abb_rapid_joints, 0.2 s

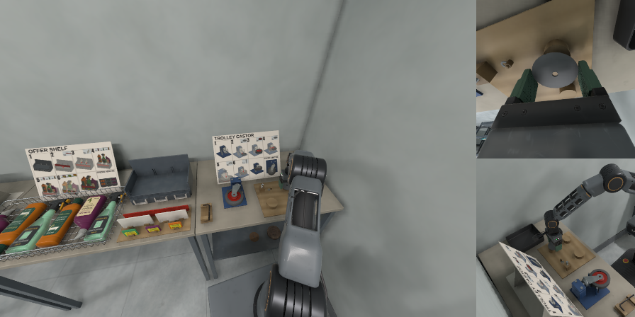R joints 34 57 71 0 51 -21, 531 -318 877, 0 0 -100, -21 -98 0, 71. Torso joints 543. Base. Camera 22 141 1582, 74 -23 -63, -30 -96 0
MoveAbsJ [34.0,57.2,71.4,-0.3,51.4,-21.5], vmax, fine, tool0;
g_MoveTo 71.2;
Set_torso [543.2];
Set_base [0.0,0.0,0.0];

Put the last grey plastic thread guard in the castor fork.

MoveAbsJ [33.1,54.0,75.4,-0.3,50.5,-20.6], vmax, fine, tool0;
g_MoveTo 68.2;
Set_base [0.1,0.0,0.0];
